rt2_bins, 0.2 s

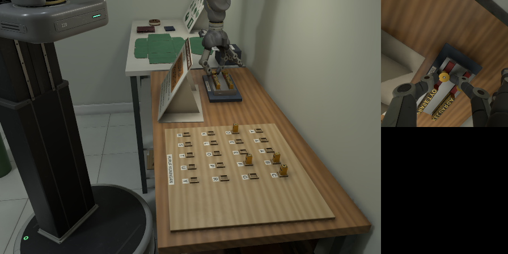R 367 539 886, 0 -1 -100, 48 88 -1, 23, tips 0 -25 176, 30 124 157, 0 21 178, -30 124 157. Base. Camera 842 -622 1372, -38 76 -53, 89 45 0

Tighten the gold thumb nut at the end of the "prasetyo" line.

0 128 128 128 130 127 71 249 128 140 123 128 123 132 128 110 120 128 122 133 128 128 128
